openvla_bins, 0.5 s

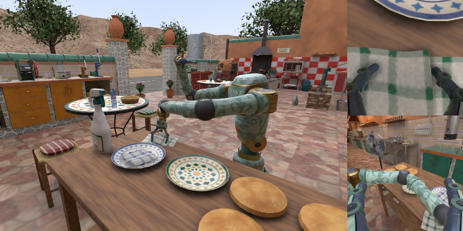R 64 -282 949, 16 35 -93, -99 3 -16, 83, tips 0 -50 96, 0 49 97. L -69 121 855, -14 96 -22, -96 -8 27, 58, tips 0 35 96, 0 -34 97. Camera 1167, 0 -96 -28

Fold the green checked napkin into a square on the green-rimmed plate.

128 128 128 128 128 128 255 128 128 128 128 128 128 127 131 129 129 128 128 255 128 141 128 128 112 125
